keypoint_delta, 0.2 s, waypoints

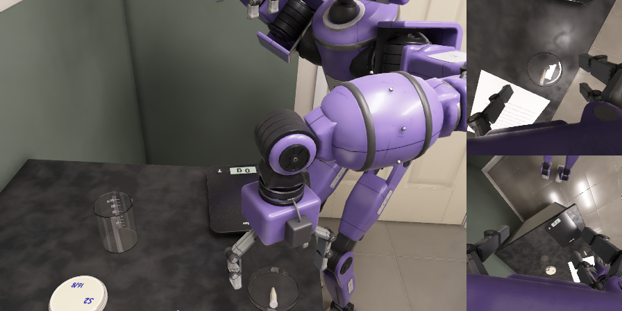R 13 249 898, 0 100 0, 65 0 -76, 128. L 66 546 461, 0 100 0, 90 0 43, 128. Camera 1568, 0 57 82, 100 0 0

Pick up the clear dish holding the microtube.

R500500500497500504503500497 L499513500482500490519500510
